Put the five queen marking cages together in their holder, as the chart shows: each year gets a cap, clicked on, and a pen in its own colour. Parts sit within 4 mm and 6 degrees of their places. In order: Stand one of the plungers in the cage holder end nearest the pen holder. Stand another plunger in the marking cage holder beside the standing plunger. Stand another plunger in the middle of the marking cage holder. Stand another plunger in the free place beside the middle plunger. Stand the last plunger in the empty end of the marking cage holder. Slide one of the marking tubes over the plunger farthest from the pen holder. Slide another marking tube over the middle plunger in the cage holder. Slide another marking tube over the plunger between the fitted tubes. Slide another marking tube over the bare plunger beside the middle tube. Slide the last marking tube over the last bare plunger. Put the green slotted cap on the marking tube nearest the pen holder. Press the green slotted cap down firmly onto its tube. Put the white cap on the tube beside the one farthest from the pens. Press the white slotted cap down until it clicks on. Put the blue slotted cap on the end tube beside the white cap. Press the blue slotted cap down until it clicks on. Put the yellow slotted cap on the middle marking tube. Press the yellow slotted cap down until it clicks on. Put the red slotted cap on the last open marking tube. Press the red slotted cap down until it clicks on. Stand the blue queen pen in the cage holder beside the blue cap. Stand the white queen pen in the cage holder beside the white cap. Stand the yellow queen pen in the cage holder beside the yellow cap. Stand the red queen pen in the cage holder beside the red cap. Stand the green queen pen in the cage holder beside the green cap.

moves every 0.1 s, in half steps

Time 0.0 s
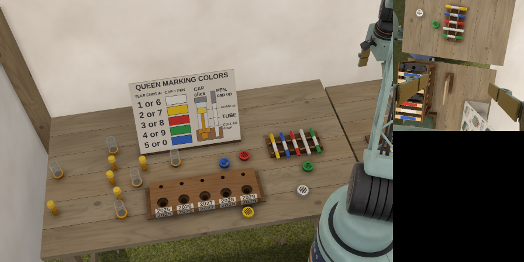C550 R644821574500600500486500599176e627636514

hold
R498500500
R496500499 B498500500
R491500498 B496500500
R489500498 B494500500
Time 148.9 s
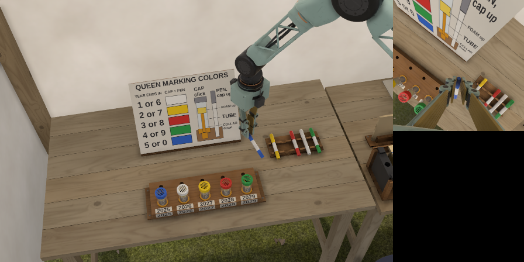C550 R523846540497600496577505564013e588669503

R422484458523476524500
R420484457522476526500
R418484457520476527500
R418486455520476527500
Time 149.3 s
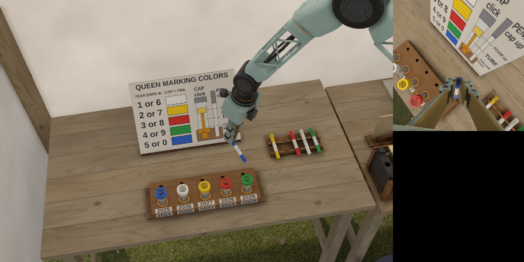C550 R507843531480598510564505577013e585664491

R418484455520476527500
R418484455518476529500
R416484456518476529500
R416484456518476529500
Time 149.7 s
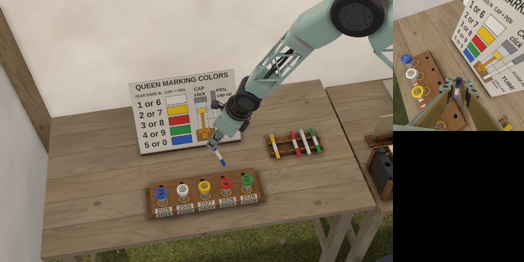C550 R489839522461590517548504588013e581663482

R413484450518478529500
R412484448518476531500
R418484455516476531500
R420486459513474532500
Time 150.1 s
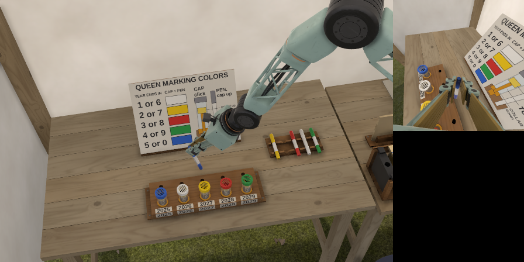C550 R471835513441578521532499595013e576667475

R425490460508472531500
R427492461504470532500
R429496461500468531500
R429504461499468527500
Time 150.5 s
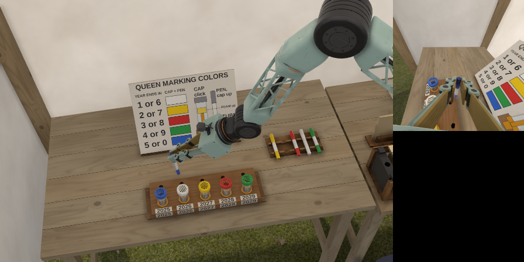C550 R456833504424564511514499599013e571674476

R434518466498472521500
R446530472497480515500
R467534486
R487528496499496504500
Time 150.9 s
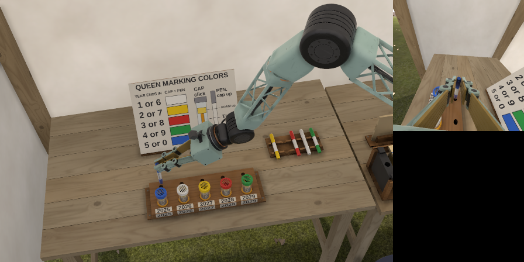C550 R444838497418557499500500600013e565685479

R501518504
hold
hold
hold
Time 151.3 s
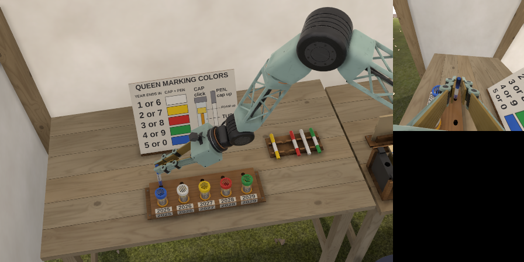C550 R444840498417556499499500600013e564687480

hold
R500504500
R498508500
R498510500
R500512502
